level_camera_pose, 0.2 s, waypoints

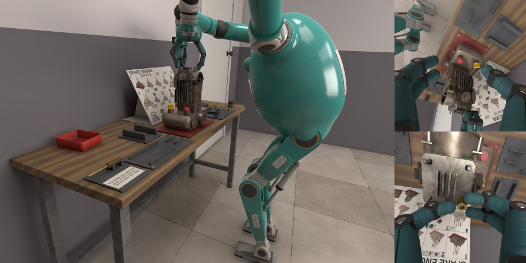R -72 87 1166, 0 100 0, -23 1 -97, 11, tips 0 -15 129, 12 13 130, -12 14 131. L -32 61 930, 0 97 26, -100 0 0, 63, tips 0 41 145, 12 -39 147, -12 -39 147. Base. Camera 1063, 1 33 94, 100 -4 0
R482522541500600500477501403011t500500500i500500500m500500500 L492515483500597526400500500063t500500500i500500500m500500500 B500500500

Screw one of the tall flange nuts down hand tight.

R482522542500600500528500404011i500501500 Li500499500
